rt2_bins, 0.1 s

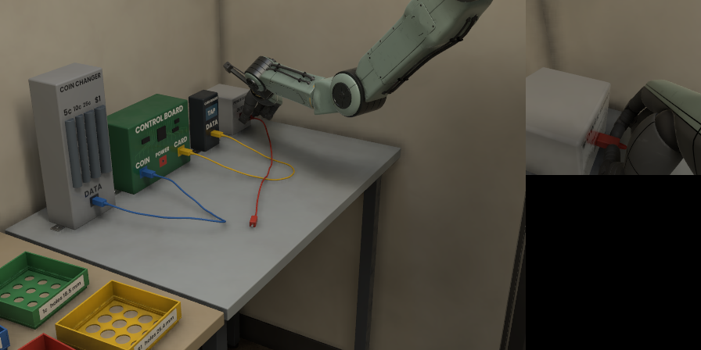R 672 -504 36, 45 -14 -88, -27 -96 2, 2, tips 22 39 129, 25 67 131, 8 55 76, -14 52 67. Camera 45 1352 782, 27 -86 -42, -95 -30 0

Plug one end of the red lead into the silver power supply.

0 129 128 129 128 128 128 255 128 128 128 128 128 128 128 128 128 128 128 128
